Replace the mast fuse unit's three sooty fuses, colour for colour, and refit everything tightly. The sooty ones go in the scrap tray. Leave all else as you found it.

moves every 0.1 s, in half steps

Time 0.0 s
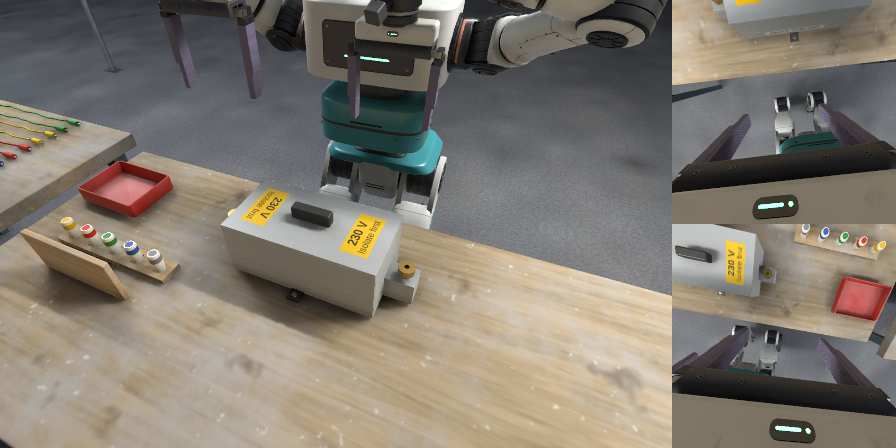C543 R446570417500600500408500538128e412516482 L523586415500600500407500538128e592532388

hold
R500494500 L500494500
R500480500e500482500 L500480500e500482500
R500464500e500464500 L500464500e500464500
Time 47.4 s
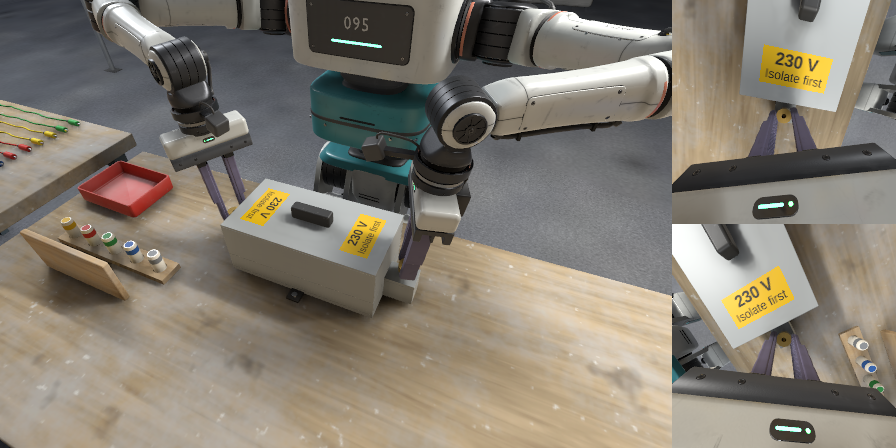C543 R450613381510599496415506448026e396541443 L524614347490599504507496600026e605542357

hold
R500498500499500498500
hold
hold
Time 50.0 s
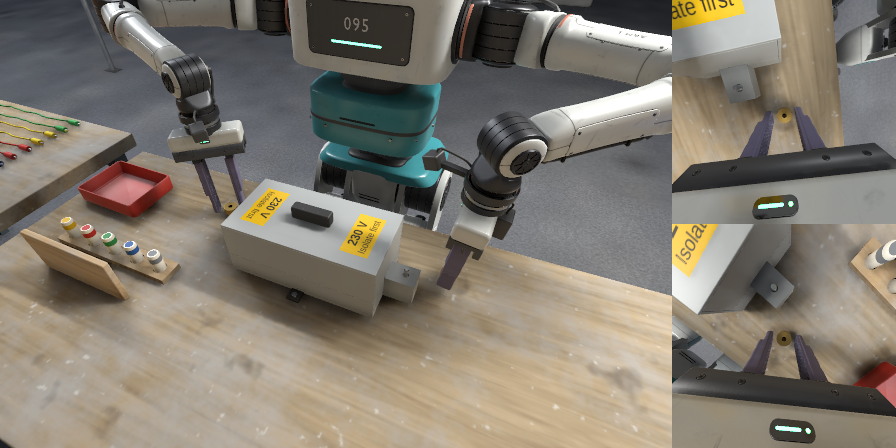C543 R441624400508599492401506486040e388546463 L544624353492599508546496589040e622548367

R499416498 L500414500
R492402498501506502497 L500398500
R465410492505524501500 L493392500499510498500
R439432487510544501500e504468507 L483396503497524499500
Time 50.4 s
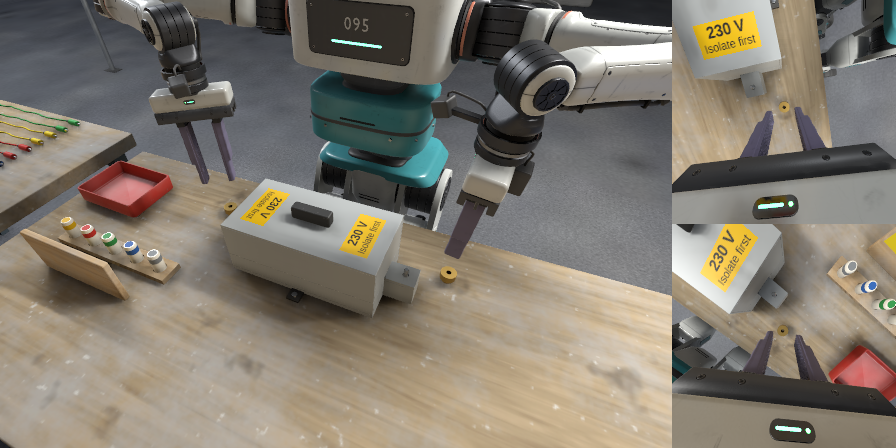C543 R438605400506600492400506494040e389539465 L544603354492599508549497587040e622543367

R421464483512556505500 L466420506497550502500
R418488482511558507500 L450448510495574503500e451468471
R434500485508548507500 L441474511493588504500e443472468
R455500489505534504500 L440490512493590504500
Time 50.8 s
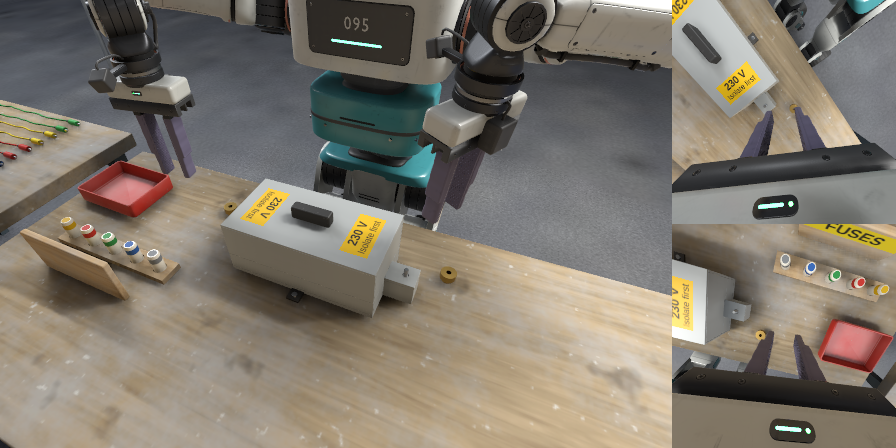C543 R422600396501600499406502534037e389536465 L534590355494600507585501553040e612536361

R478500494502516503500 L442498512493590504500
L442500512493592504500
L441500511493592504500
L440498512495592503503
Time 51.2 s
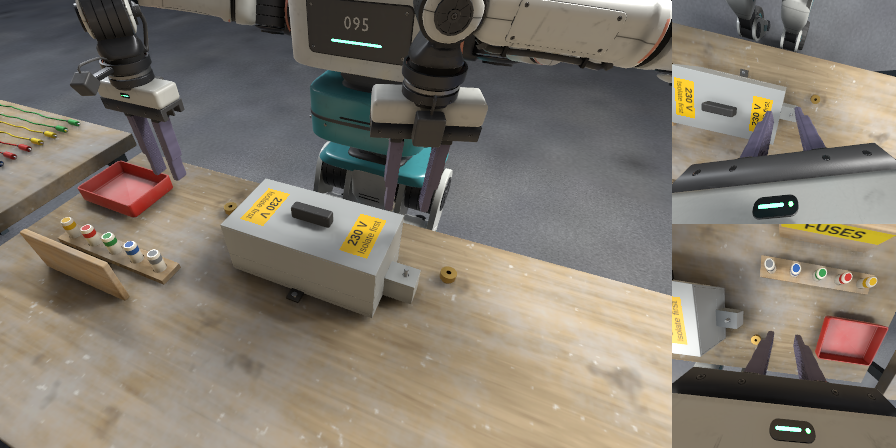C543 R419600395500600500409500541037e390536464 L523590358496600505600504495040e598535355

L440498512495590503500e437492483
L440500512495590503500
L441500511495592503500
L441500511495592503500
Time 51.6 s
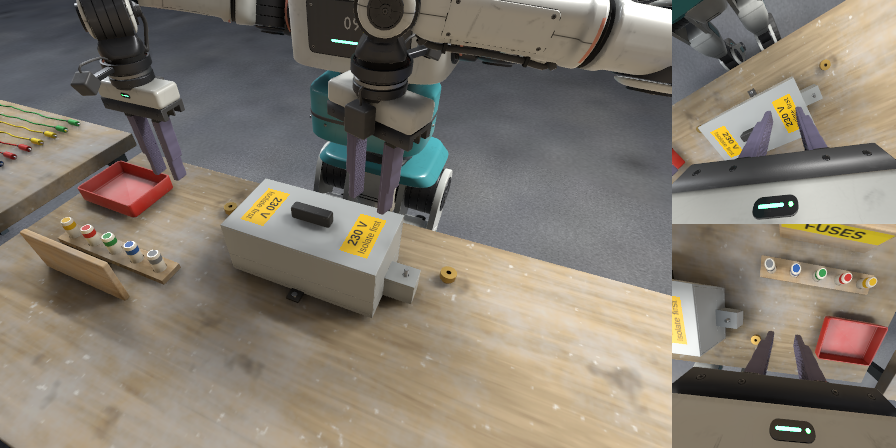C543 R419600395500600500409500541037e390536464 L508590360498600504567504426043e584534352

L441500511497592502500
L441500513496592500500
L440498512496592500500
L441498511496588500500
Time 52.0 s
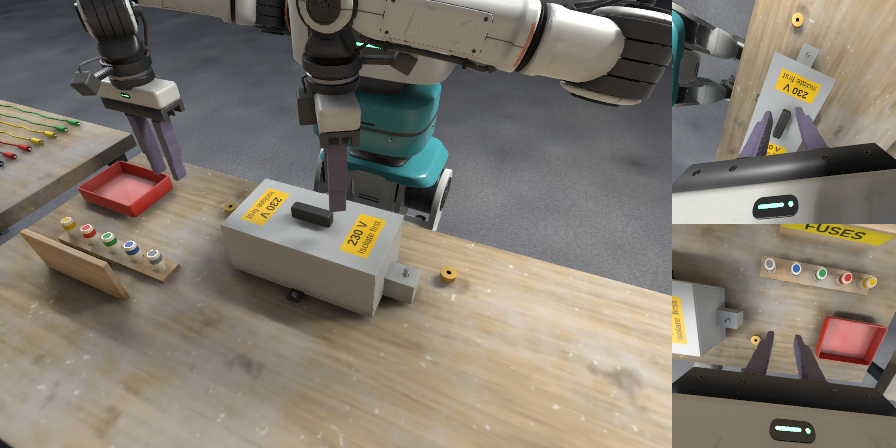C543 R419600395500600500409500541037e390536464 L497590363499600502512502401043e569535350

L450500510497576499500
L463500508497560499500
L479500503500534500500
L494500501500512500500
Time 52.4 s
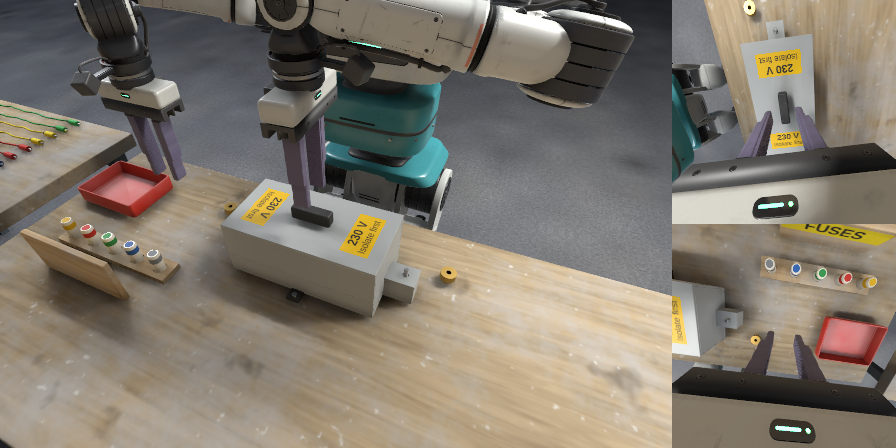C543 R419600395500600500409500541037e390536464 L487590364501600500460500408043e559536351

L500500500
Le503494501
hold
hold
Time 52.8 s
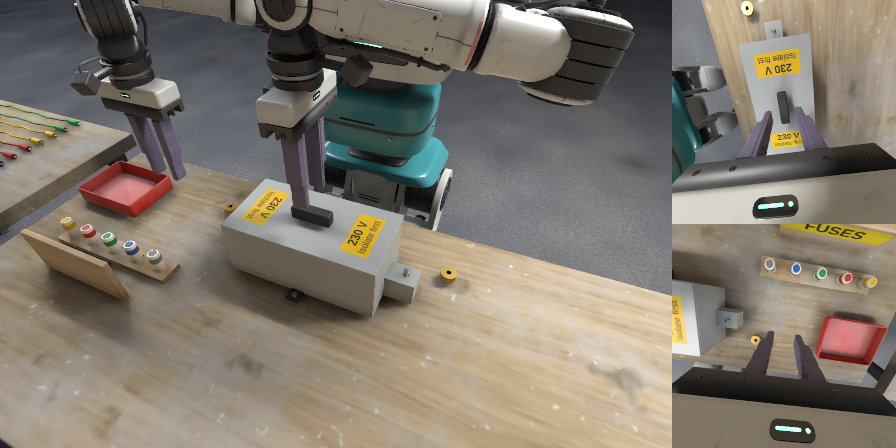C543 R419600395500600500409500541037e390536464 L487590364501600500459500409043e559535351

hold
L502518499501500502500
L502538499
L502544499
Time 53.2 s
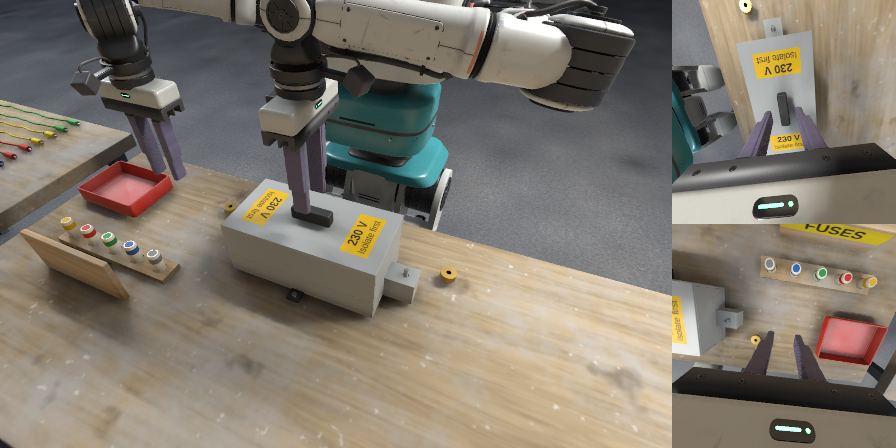C543 R419600395500600500409500541037e390536464 L487594364500600500459500409043e560537351

L500540500
L500532500
L500524500
L500512500
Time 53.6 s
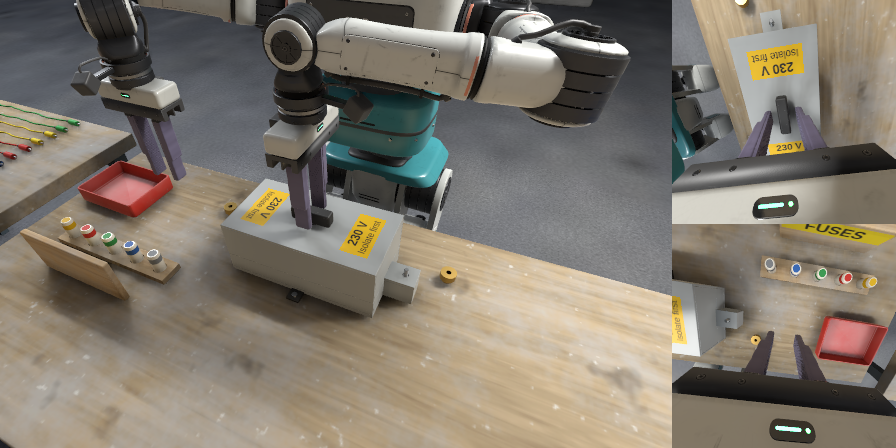C543 R419600395500600500409500541037e390536464 L487600364500600500459500409043e561541350

hold
hold
L500500500500500500460
L500500500500500500460
L500500500500500500460
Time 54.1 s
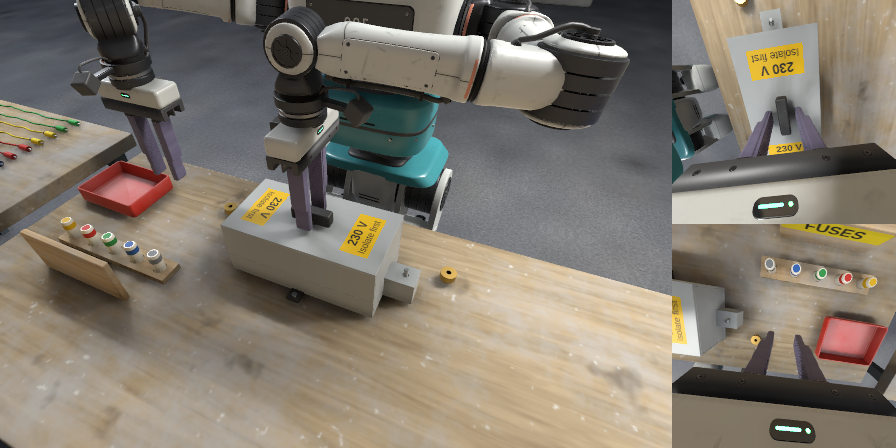C543 R419600395500600500409500541037e390536464 L487601364500600500459500409031e561541350

L500500500500500500469
hold
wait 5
L500484500
L500464500
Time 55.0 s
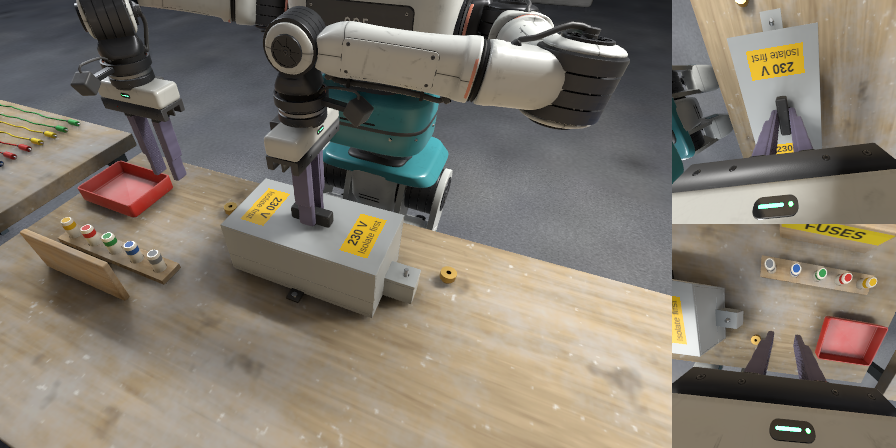C543 R419600395500600500409500541037e390536464 L487600364500600500459500409020e561541350

L500434500
L503414498
L522414485e520454507
L547430469e551446508
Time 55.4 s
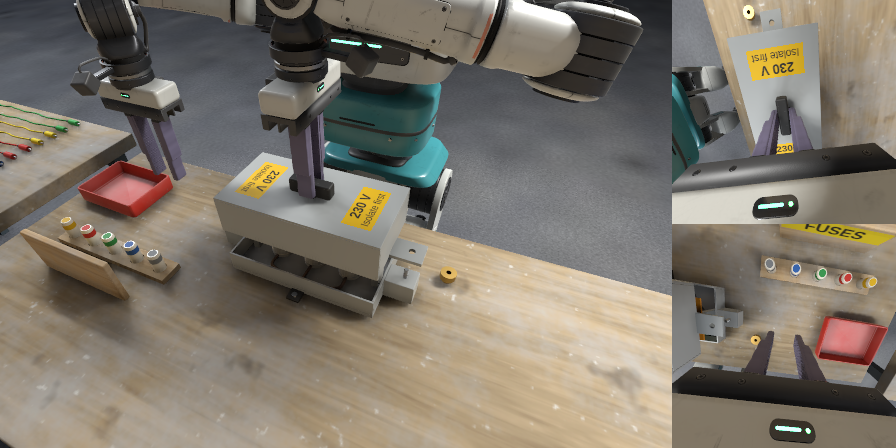C543 R419600395500600500409500541037e390536464 L489584363500600500459500409020e562533352

R500500500 L576460452e580470502
L595486441e594500499
L601500435e597518500
L601500435e594518506
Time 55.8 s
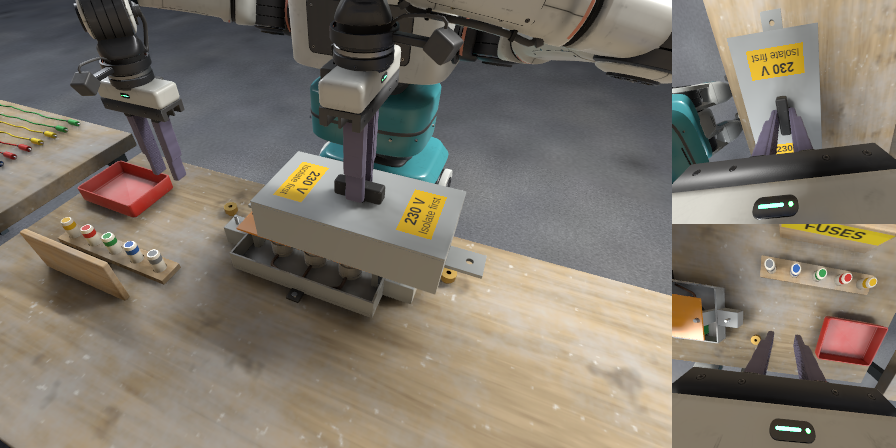C543 R419600395500600500409500541037e390536464 L508580351499600500459500409020e581531352

L601498435e589514514
L601496435
L603498434
L601498435
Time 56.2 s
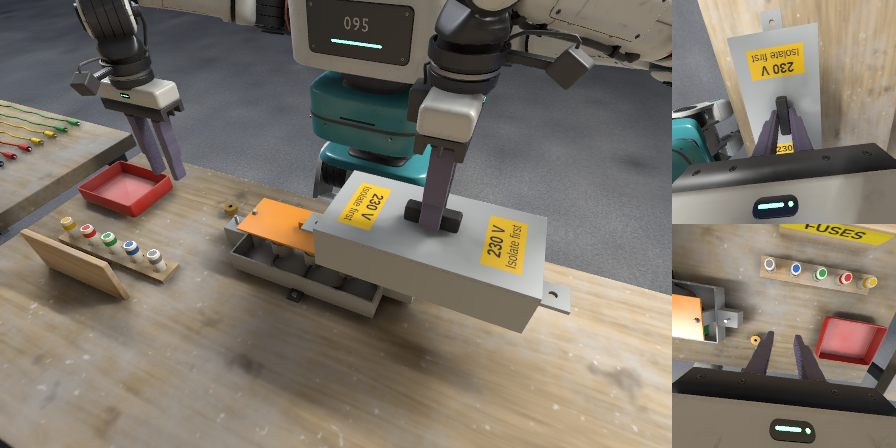C543 R419600395500600500409500541037e390536464 L531580337499600500459500409020e600535356

L601498435
L601496435
L601498435
L598498434
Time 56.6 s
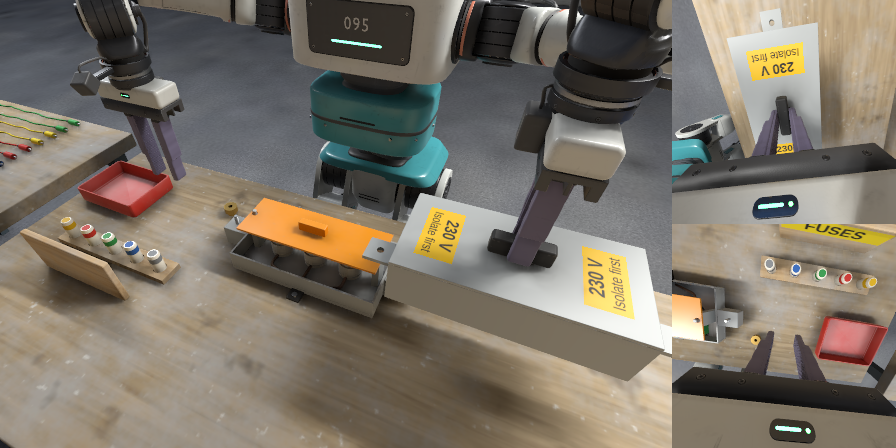C543 R419600395500600500409500541037e390536464 L553580322499600501459500409020e612539361

L599504436e533504520
L592514440
L566542455
L538572474
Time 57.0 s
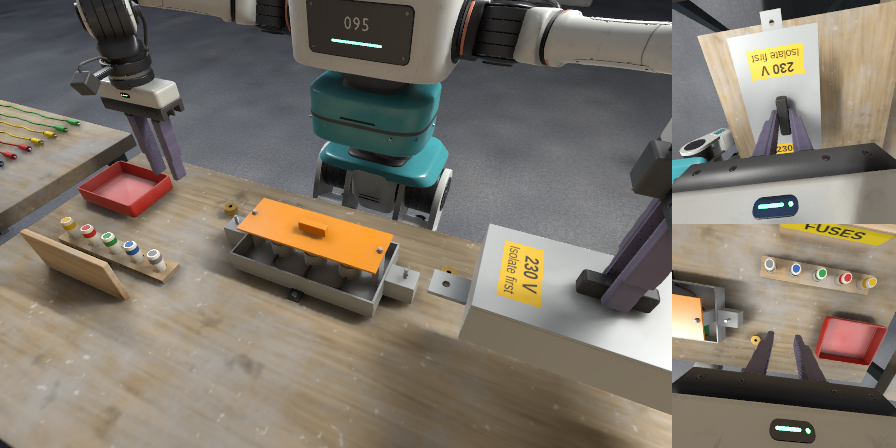C543 R419600395500600500409500541037e390536464 L572585310499600500459500409020e618541365

L516590488
L502590496
L498578501
L498562501
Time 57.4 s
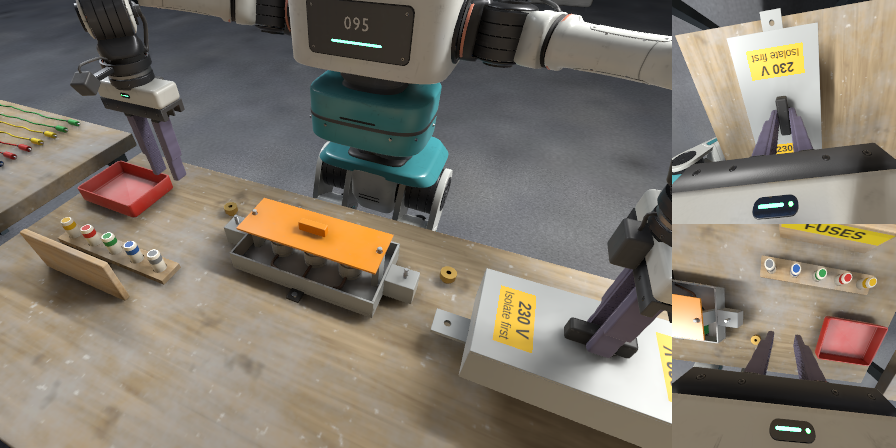C543 R419600395500600500409500541037e390536464 L574604309500600500459500409020e621547366

L498544501
L500528500500500500524
L500512500
hold
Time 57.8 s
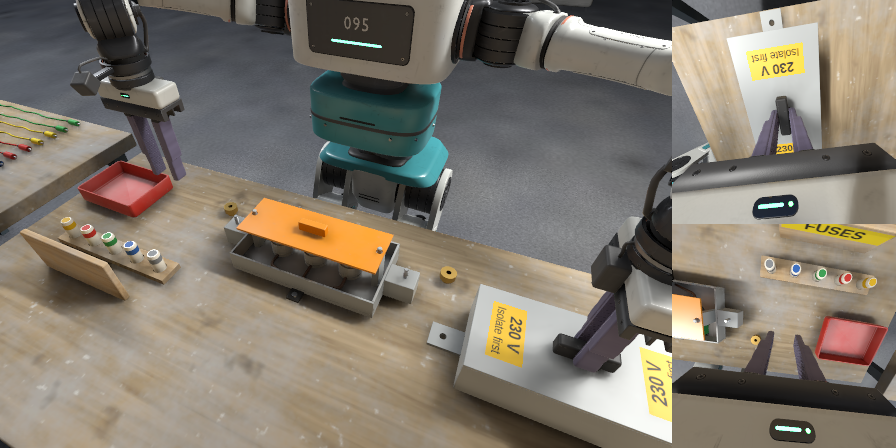C543 R419600395500600500409500541037e390536464 L575611309500600500459500409020e622549367

hold
hold
hold
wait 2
L500476500
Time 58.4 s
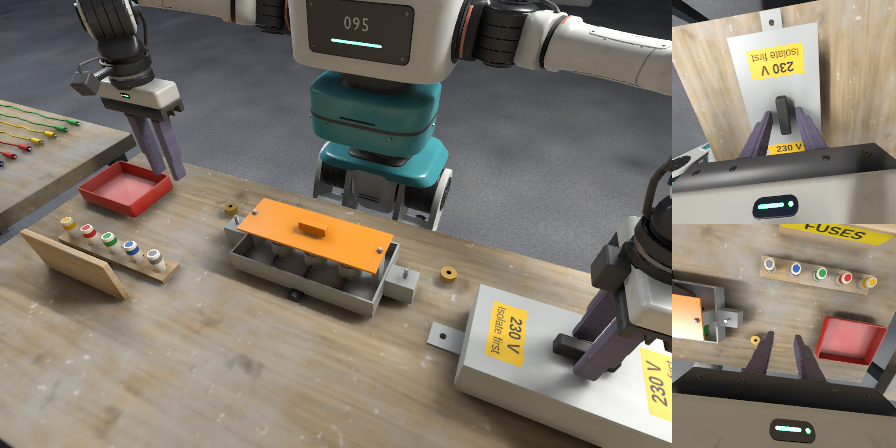C543 R419600395500600500409500541037e390536464 L574611309500600500459500409044e622549367

L495450503
L472440519
L445446536e485478490
L420466553
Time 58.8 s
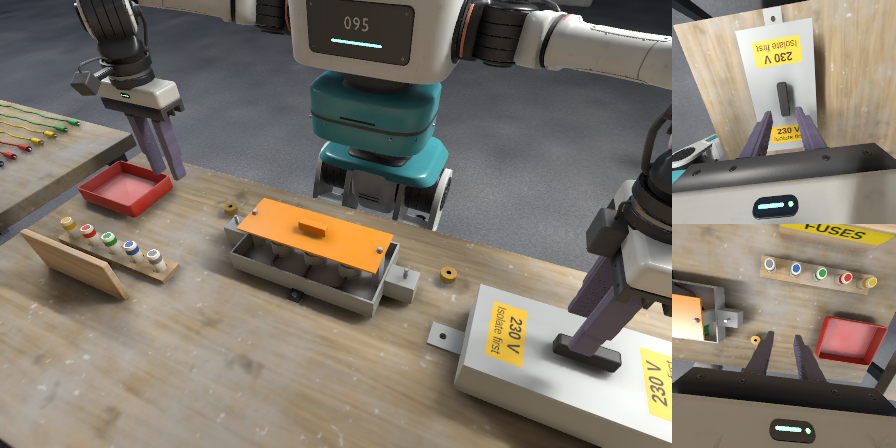C543 R419600395500600500409500541037e390536464 L570601311500600500459500409044e620546366

L404488562
L399498565
L397500566501500502497
L397500566
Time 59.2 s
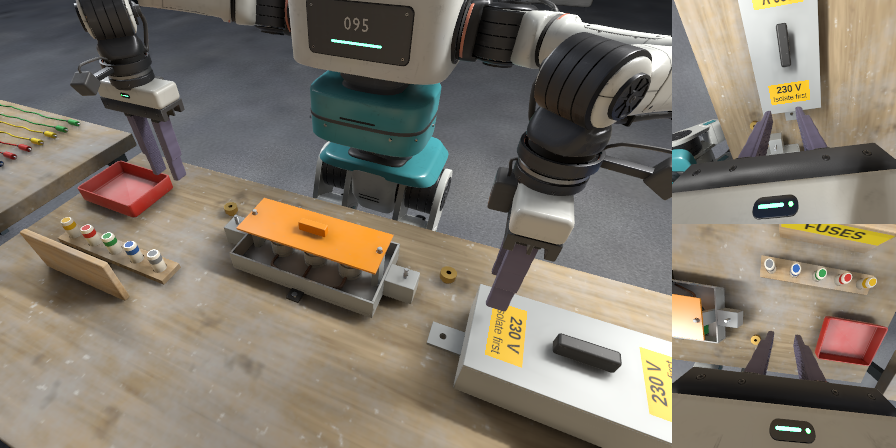C543 R419600395500600500409500541037e390536464 L549598324500600500459500409044e612544360

L397500566e439482470
L397500566e432484470
L399498565500500500496e423488470
L399500565e416486474
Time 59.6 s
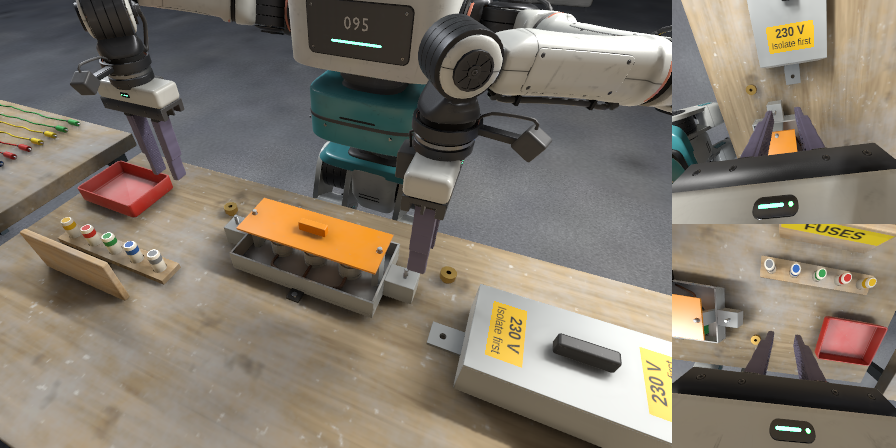C543 R419600395500600500409500541037e390536464 L527598339500600500459500409040e597541353

L399500565
L399498565
L399498565
L406500561
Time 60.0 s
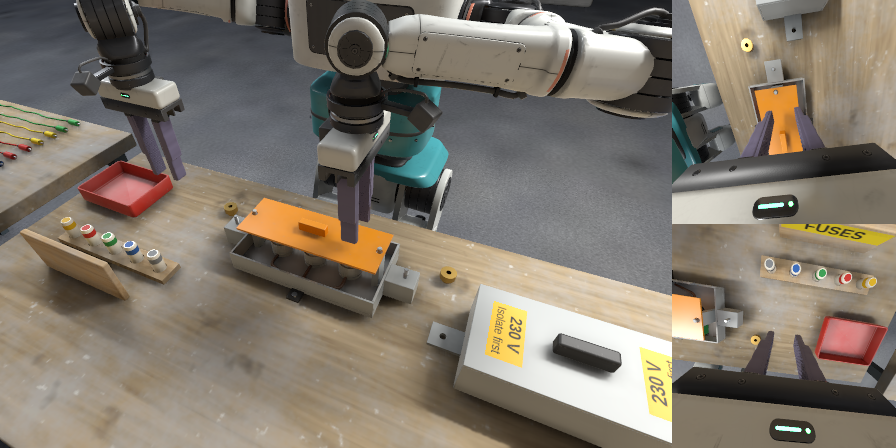C543 R419600395500600500409500541037e390536464 L502598355501600500459500409040e576538350

L417500552
L440500539
L462500526
L482500513
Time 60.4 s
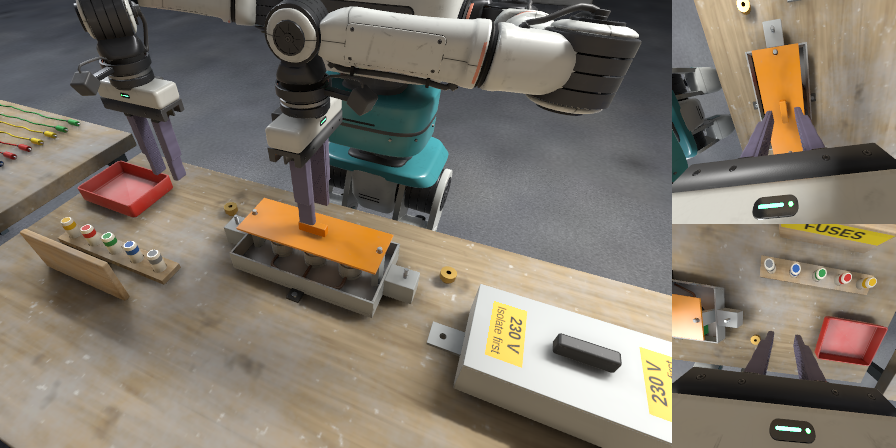C543 R419600395500600500409500541037e390536464 L488598364501600500459500409040e561537351

hold
L499498498
hold
hold
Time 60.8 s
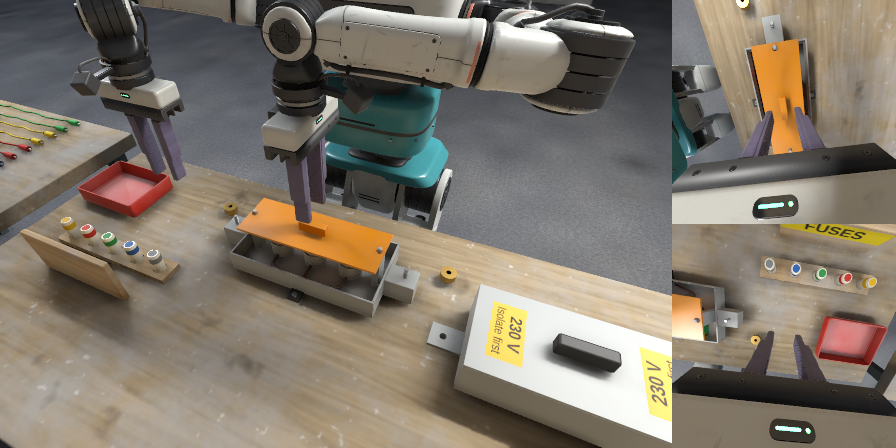C543 R419600395500600500409500541037e390536464 L487597364500600500459500409040e560537351

hold
hold
L500518500
L502534499
L502540499
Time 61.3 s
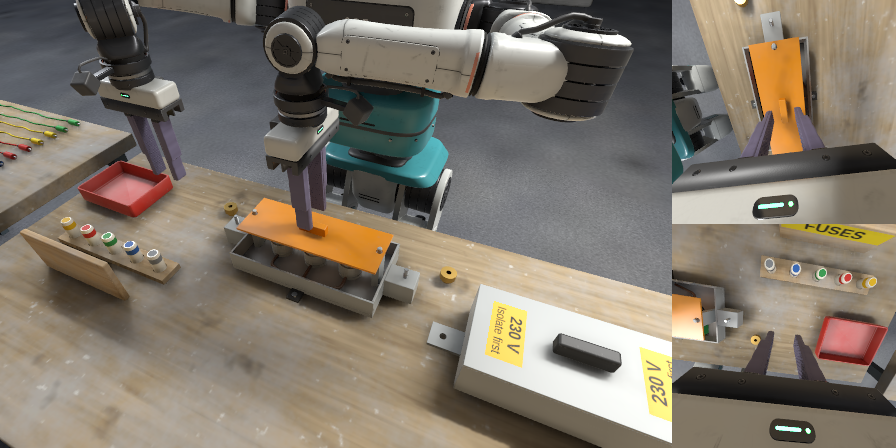C543 R419600395500600500409500541037e390536464 L487602364500600500459500409040e561539350

L500536500
L500530500
L500522500
L501512502
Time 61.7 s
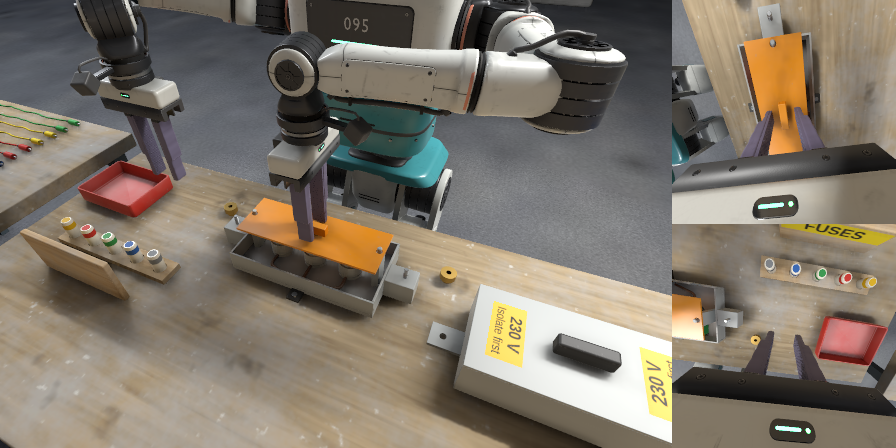C543 R419600395500600500409500541037e390536464 L487608364500600500459500409040e561542350

hold
hold
L499500498500500500460
hold
L500500500
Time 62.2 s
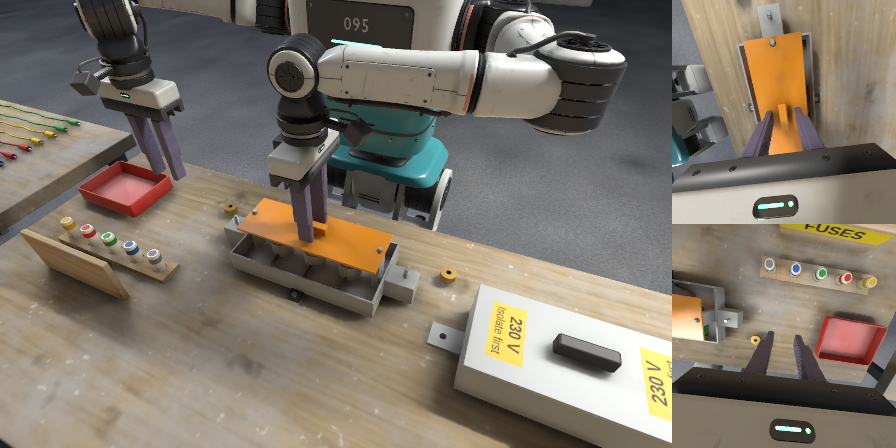C543 R419600395500600500409500541037e390536464 L487608364500600500459500409034e561543350

hold
hold
hold
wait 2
L500482500
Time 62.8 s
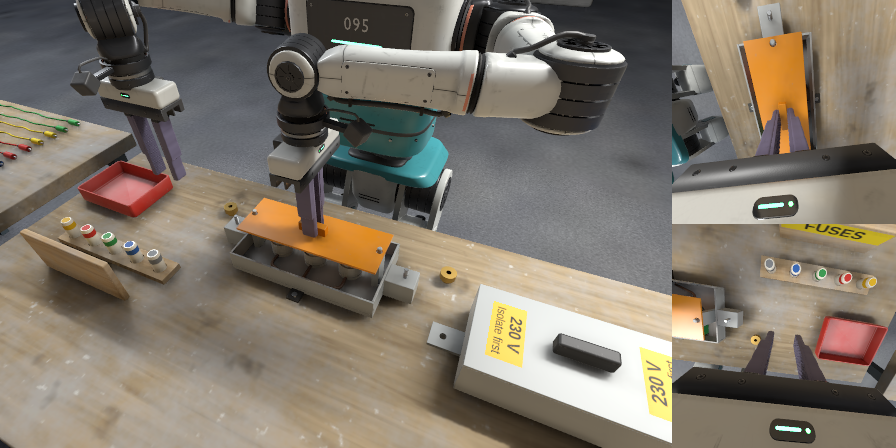C543 R419600395500600500409500541037e390536464 L487608364500600500459500409013e561543350

L504464500
L524454493
L549454488
L583468480e584484498
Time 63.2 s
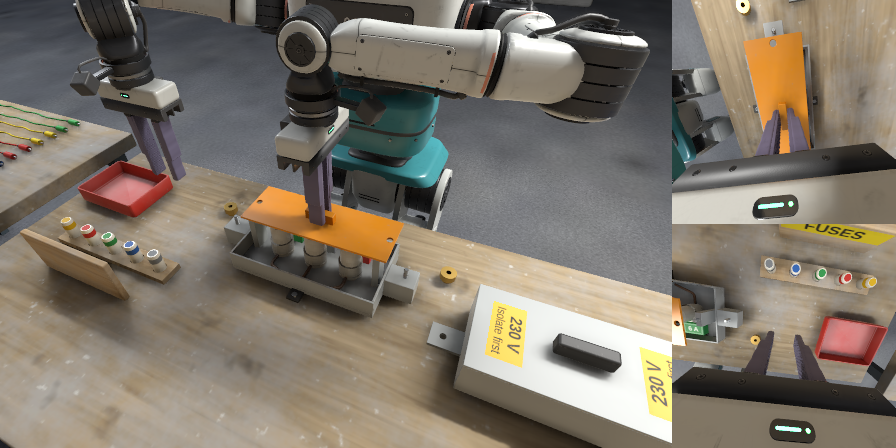C543 R419600395500600500409500541037e390536464 L492599363500600500459500409013e566539350

L608488475e614496501
L619500471e623506510
L619502471
L619500471
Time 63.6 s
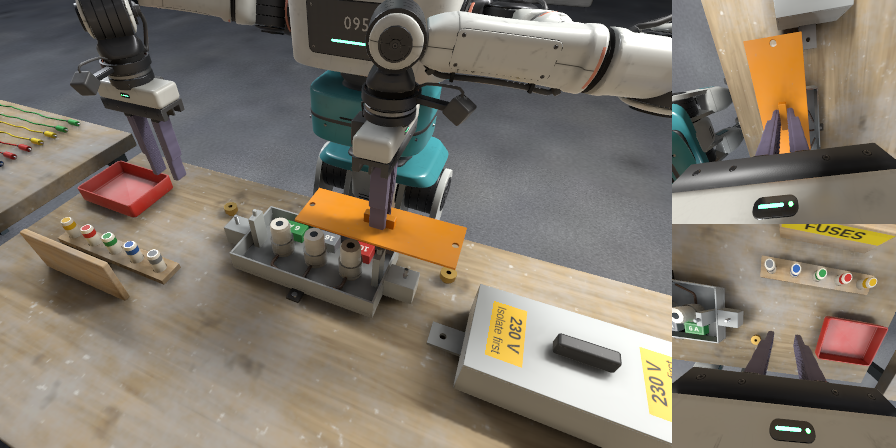C543 R419600395500600500409500541037e390536464 L517598357499600500459499409013e592539352

L620500472
L620500472
L619500471
L619500471
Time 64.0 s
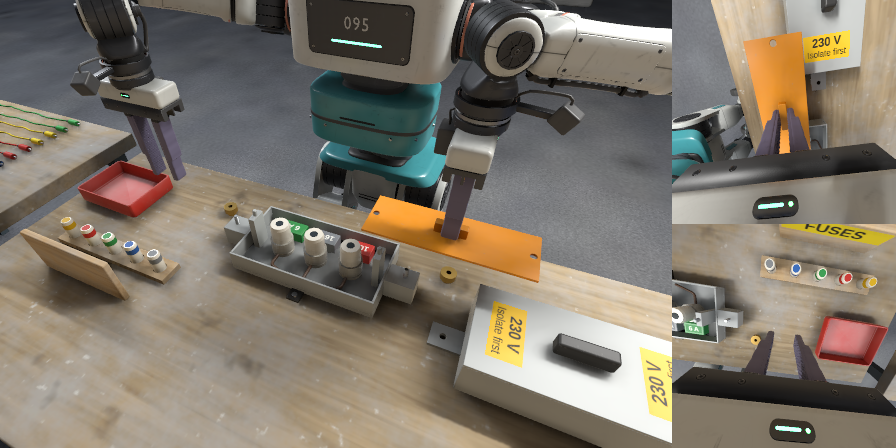C543 R419600395500600500409500541037e390536464 L543598351499600500459499409013e617544363

L619500471
L619500471
L619500471
L617500472
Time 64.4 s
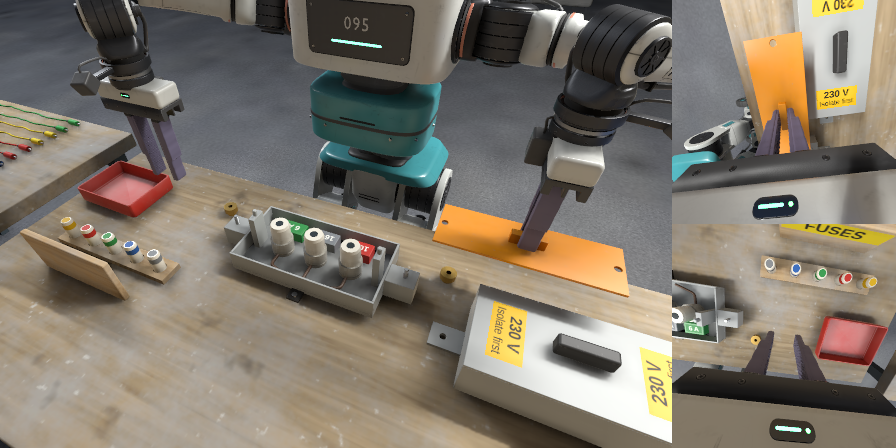C543 R419600395500600500409500541037e390536464 L566598345499600500459500409013e634548380

L613508472
L593534477
L564564484
L533584490
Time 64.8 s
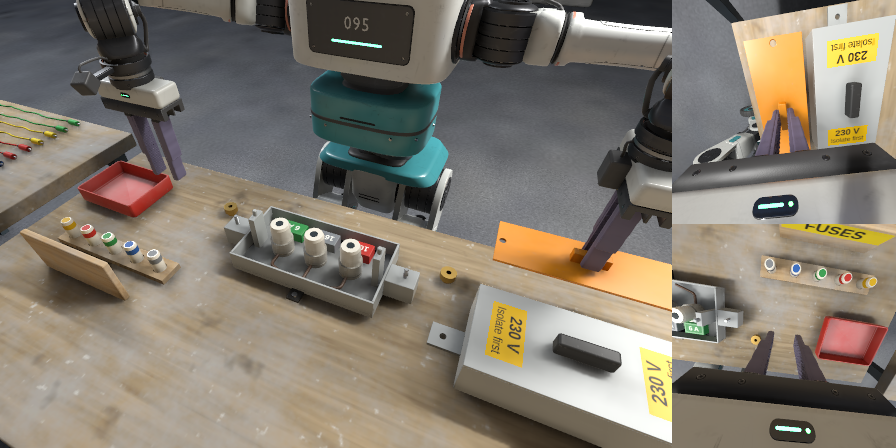C543 R419600395500600500409500541037e390536464 L590606340500600500459500409013e642551393

L510590497500500500500
L500582500
L498566501
L498546501
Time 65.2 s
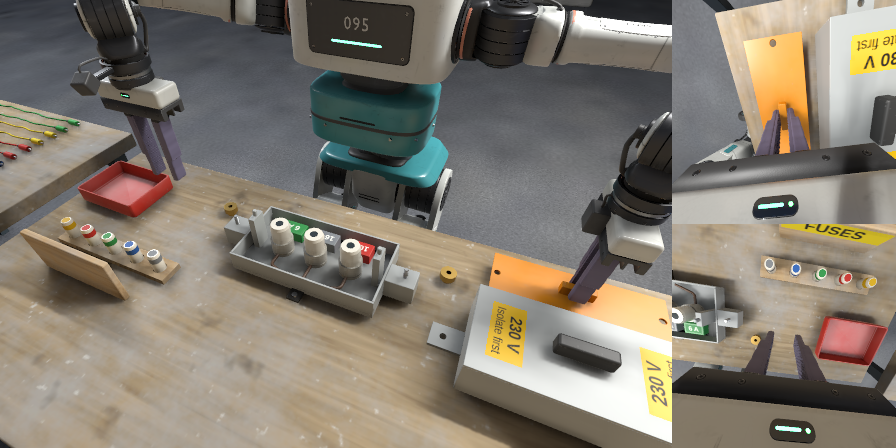C543 R419600395500600500409500541037e390536464 L591623340500600500459500409013e643551394

L500530500500500500525
L499514498
hold
hold
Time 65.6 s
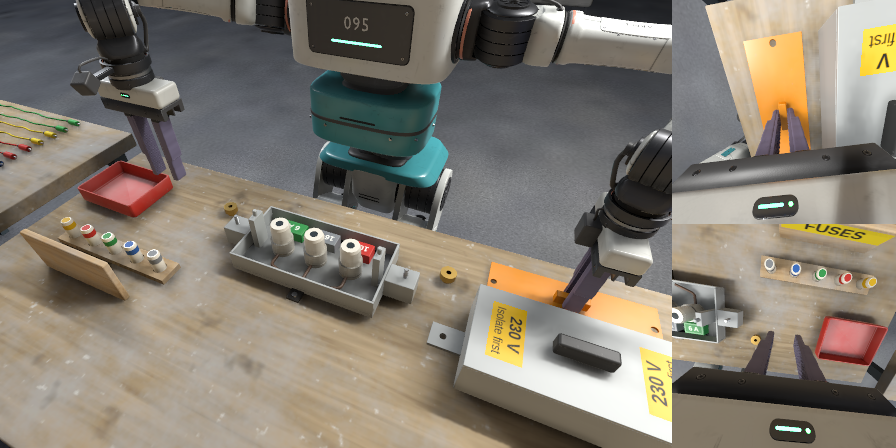C543 R419600395500600500409500541037e390536464 L591628339500600500459500409019e642551394

hold
hold
hold
hold
L500474500500500500506
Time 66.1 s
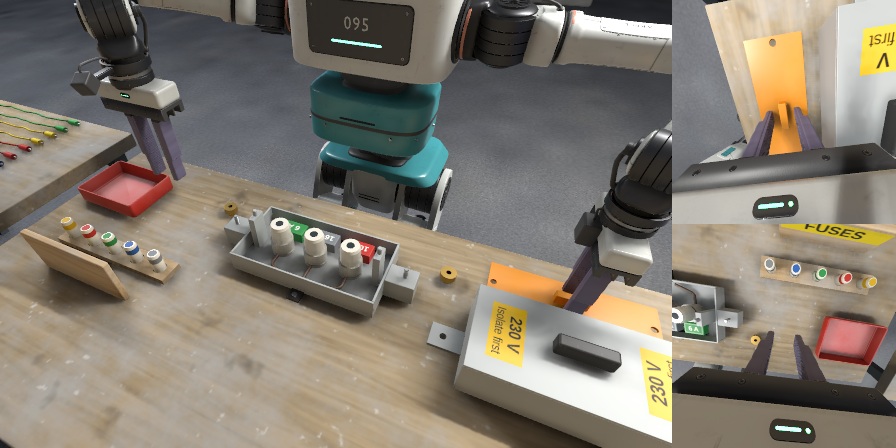C543 R419600395500600500409500541037e390536464 L591627340500600500459500409038e642551394

L500444500
R500500500 L497416502500504500500
L486402504500512500500
L455414510500538500500
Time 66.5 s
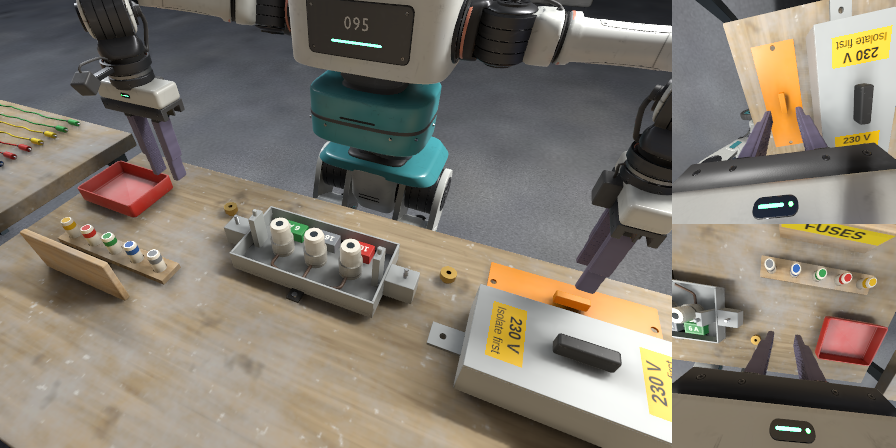C543 R419600395500600500409500541037e390536464 L589608340499600500452499412044e642550394

L421436515502568499500
L399466521502588499500
L388490523500596500500
L387500524500598500500e441494426
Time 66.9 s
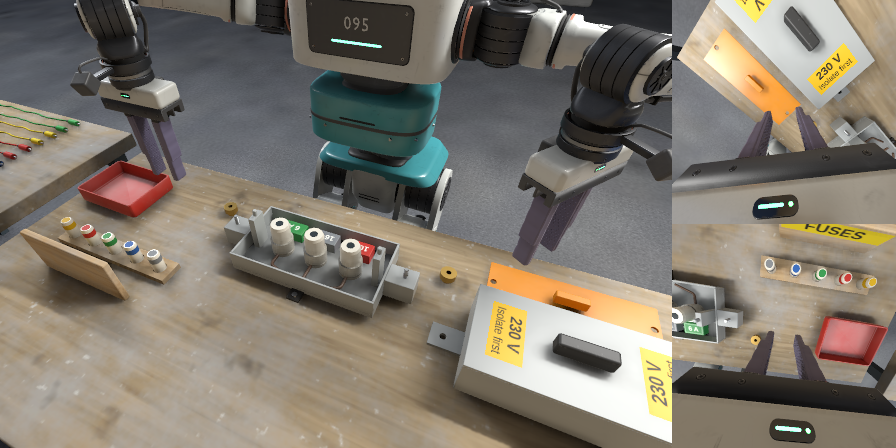C543 R419600395500600500409500541037e390536464 L566602345500600500408500461044e634550380

L387502524500598500500e432490426
L387500524501600502500
L388500523503600501500
L388500523501598502500
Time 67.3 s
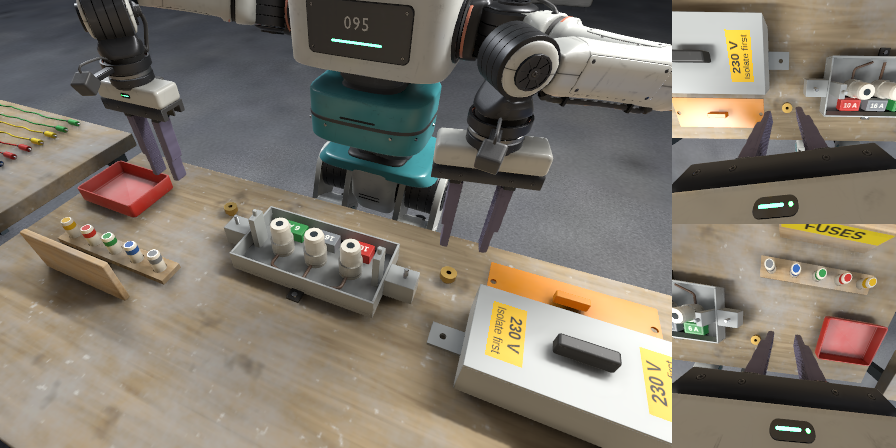C543 R419600395500600500409500541037e390536464 L542602350501600500406501535044e617548363

L387500524501598502500
L387500524500598500500e393492451
L388500523500598500500e392490461
L393500522499594503500
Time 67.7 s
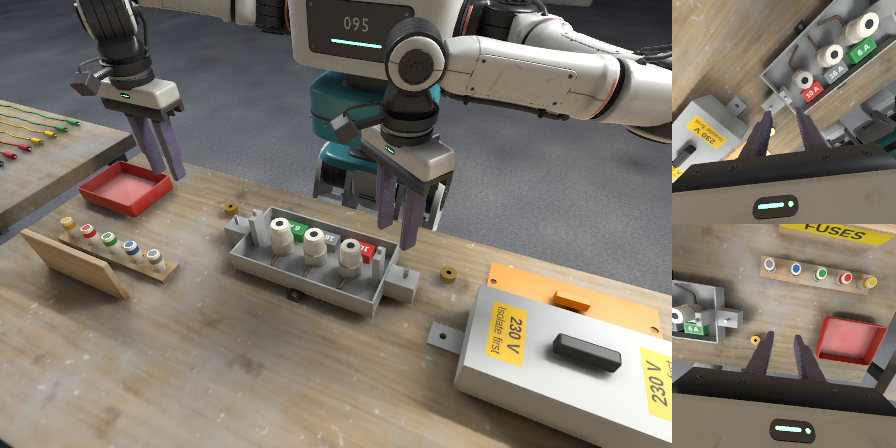C543 R419600395500600500409500541037e390536464 L517602355501600500455500589044e593547352

L404500521499586503500
L427500514499564503500
L452500509501542502500
L477500504501520502500
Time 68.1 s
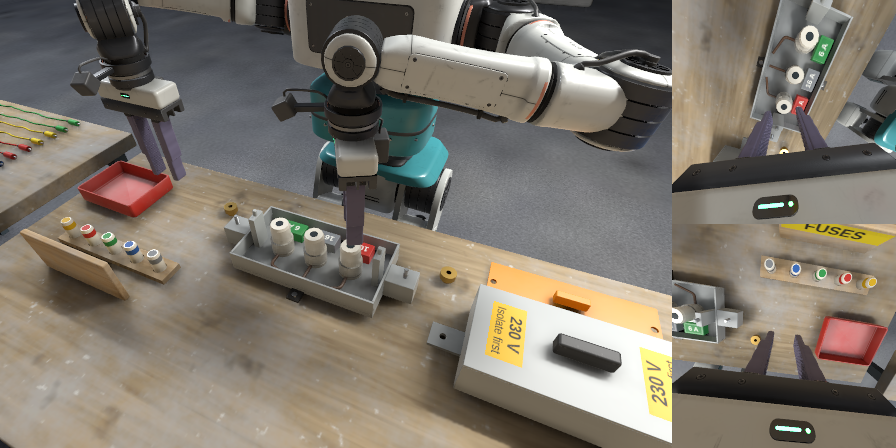C543 R419600395500600500409500541037e390536464 L503602357501600500496500600044e577547349

L494500501
L500500500498500501500
hold
L500500500500500500500
hold
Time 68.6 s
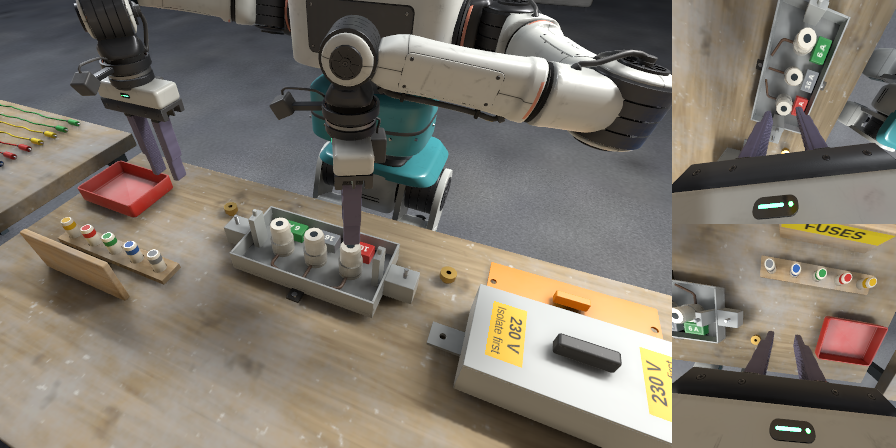C543 R419600395500600500409500541037e390536464 L503602357500600500497500600044e576547349

hold
L500522500500502500500
L500544500500504500500
L500550500
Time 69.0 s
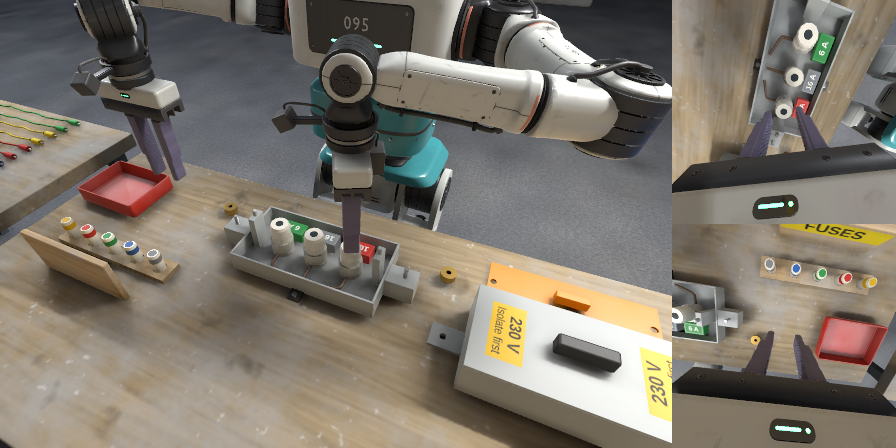C543 R419600395500600500409500541037e390536464 L503607358500600500499500600044e576550349

L500546500
L500536500
L500526500
L500514500
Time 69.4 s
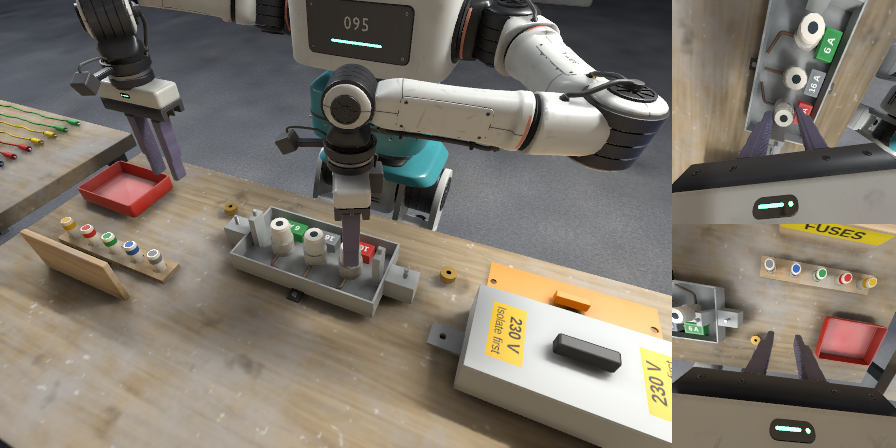C543 R419600395500600500409500541037e390536464 L503615358500600500499500600044e577554349

hold
hold
L500498500500500500460
L500498500500500500460
L500500500500500500460
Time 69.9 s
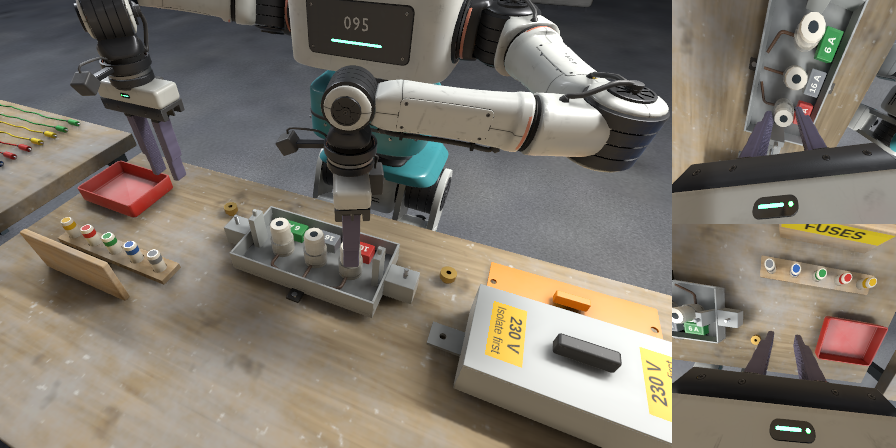C543 R419600395500600500409500541037e390536464 L503615358500600500499500600042e577554349

L500500500500500500465
hold
hold
L500500500500456500500
L500500500500412500500
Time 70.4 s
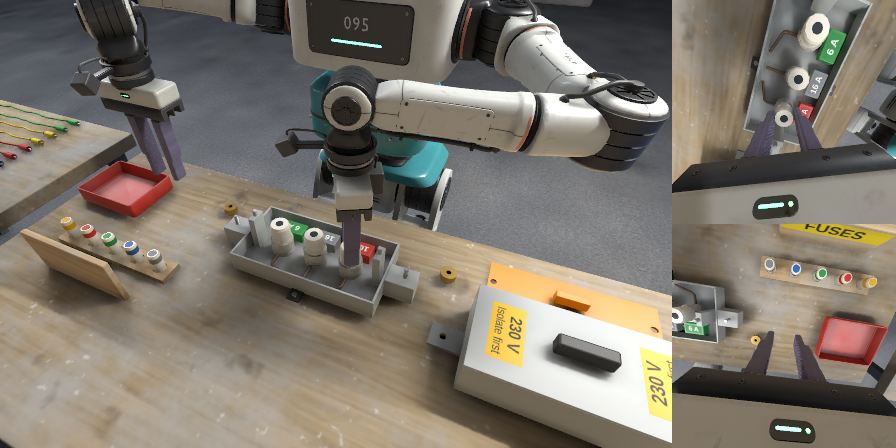C543 R419600395500600500409500541037e390536464 L503615357500600500487500599035e577554349

L500500500500396500500e500496500
L500500500500394500500
L500500500500394500500
L500500500500396500500
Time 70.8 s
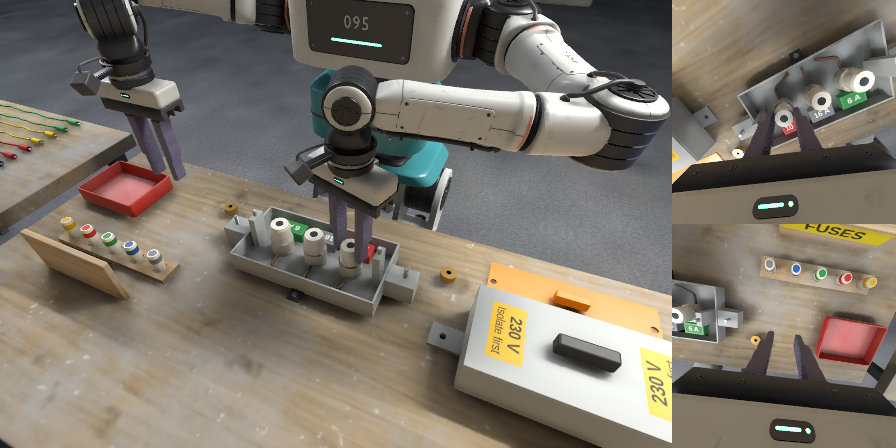C543 R419600395500600500409500541037e390535464 L503615357500600500420500560035e577554349

L500500500498396501500
L500500500498396501500
L500500500500396500500
L500500500500396500500e500498500
